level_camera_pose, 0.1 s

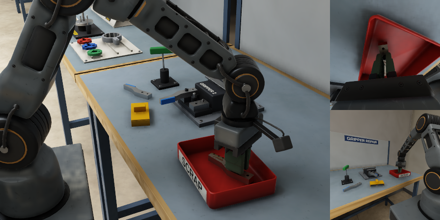R 131 474 667, 0 100 0, -64 0 -76, 9. Base. Camera 509, -2 46 89, 100 3 0
R533618417500600500436500424009 B500500500

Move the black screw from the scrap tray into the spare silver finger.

R533617417501600500436500424000
